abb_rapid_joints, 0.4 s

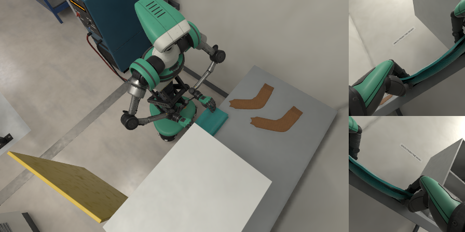R joints 28 58 -82 115 -77 -71 121, 444 -162 823, 86 7 -50, 50 5 87, 3, tips 16 35 125, 22 54 127, 5 53 126, -13 48 122, -27 49 109. L joints 53 33 -109 108 -61 -91 112, 444 29 822, 86 -8 -50, -49 6 -87, 2, tips 16 -35 125, 22 -53 126, 3 -51 126, -13 -48 122, -28 -49 109. Torso joints 248. Base. Camera 636 -535 1993, -30 27 -91, 75 66 -5
T_ROB_R: MoveAbsJ [27.7,58.2,-81.6,115.5,-77.1,-71.2,121.3], vmax, fine, tool0;
T_ROB_R: g_MoveTo 3.3;
T_ROB_R: Set_thumb [16.4,35.0,124.7];
T_ROB_R: Set_index [21.7,53.8,126.6];
T_ROB_R: Set_middle [4.8,52.8,125.8];
T_ROB_R: Set_ring [-12.9,48.1,122.4];
T_ROB_R: Set_little [-27.5,49.3,109.4];
T_ROB_L: MoveAbsJ [52.9,33.4,-109.4,108.1,-60.8,-90.6,112.4], vmax, fine, tool0;
T_ROB_L: g_MoveTo 2.2;
T_ROB_L: Set_thumb [16.0,-34.9,124.5];
T_ROB_L: Set_index [21.6,-52.6,126.4];
T_ROB_L: Set_middle [2.7,-51.4,126.3];
T_ROB_L: Set_ring [-13.0,-47.7,121.8];
T_ROB_L: Set_little [-27.6,-48.8,109.3];
Set_torso [247.5];
Set_base [0.0,0.0,0.0];

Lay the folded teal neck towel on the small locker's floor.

T_ROB_R: MoveAbsJ [33.0,65.3,-76.2,129.1,-58.3,-65.1,109.4], vmax, fine, tool0;
T_ROB_R: g_MoveTo 0.6;
T_ROB_R: Set_thumb [22.0,80.3,97.4];
T_ROB_R: Set_index [17.8,25.2,111.5];
T_ROB_R: Set_middle [4.9,38.3,117.6];
T_ROB_R: Set_ring [-12.6,47.8,121.8];
T_ROB_R: Set_little [-27.5,50.0,109.4];
T_ROB_L: MoveAbsJ [60.0,38.2,-104.2,121.0,-47.2,-87.6,103.6], vmax, fine, tool0;
T_ROB_L: g_MoveTo 0.0;
T_ROB_L: Set_thumb [21.7,-79.9,98.5];
T_ROB_L: Set_index [17.6,-22.7,110.4];
T_ROB_L: Set_middle [5.5,-36.1,117.5];
T_ROB_L: Set_ring [-12.7,-47.2,121.6];
T_ROB_L: Set_little [-27.5,-49.1,109.3];
Set_torso [248.3];
